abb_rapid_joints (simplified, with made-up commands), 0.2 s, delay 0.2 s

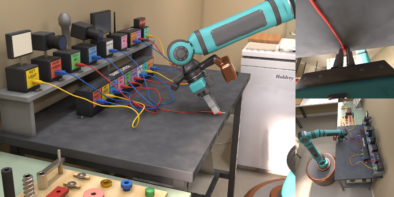R joints -21 -7 121 8 99 -167, 396 163 19, -56 -7 -83, 12 -99 0, 10. Camera 211 1380 463, 31 -89 -32, -94 -33 1
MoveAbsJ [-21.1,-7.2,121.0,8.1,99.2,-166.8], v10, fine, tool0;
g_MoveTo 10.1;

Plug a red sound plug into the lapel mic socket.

MoveAbsJ [-17.0,-9.8,116.1,14.1,98.0,-150.5], v200, fine, tool0;
g_MoveTo 0.0;
